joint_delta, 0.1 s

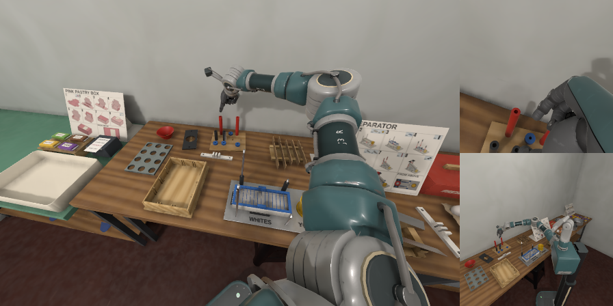R joints 110 54 -121 69 -106 49 -100, 715 -423 245, 27 21 -94, 66 -75 2, 22, tips 15 21 125, 15 72 126, 6 44 74, -10 40 66, -22 39 60. Torso joints 740. Base. Head -35 45. Camera 121 -52 624, 58 -40 -71, -57 -82 0

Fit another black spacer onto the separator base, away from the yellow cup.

R443490497474479447524500t500500500i500500500m500500499r500500499l500501500 B500500500
